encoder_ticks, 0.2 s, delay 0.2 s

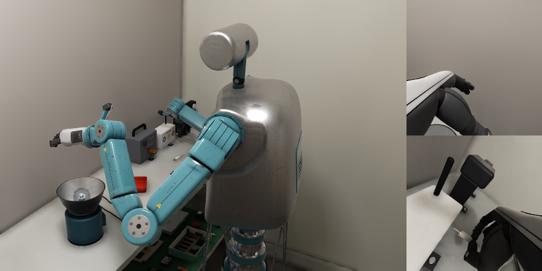R joints 24 21 10 94 -21 -108 82, 440 -513 36, 7 -2 -100, -24 -97 0, 0, tips 18 37 106, 20 53 107, 7 45 62. L joints 38 41 -11 129 37 -76 92, 547 212 314, 45 -70 -55, -84 -54 -1, 96, tips 15 12 123, 21 -106 124, 4 -106 125. Torso joints 288. Base. Camera -183 1228 878, 26 -87 -41, -95 -30 4
2320,2289,2165,3118,1809,824,2981,0,18,37,106,20,53,107,7,45,62,2476,2517,1921,3519,2474,1180,3091,96,15,12,123,21,-106,124,4,-106,125,288,0,0,2048

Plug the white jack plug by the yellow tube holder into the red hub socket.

2338,2294,2157,3092,1810,807,2963,0,20,44,102,21,46,102,7,44,63,2475,2517,1921,3519,2474,1180,3091,96,15,12,123,21,-106,124,4,-106,125,288,0,0,2048
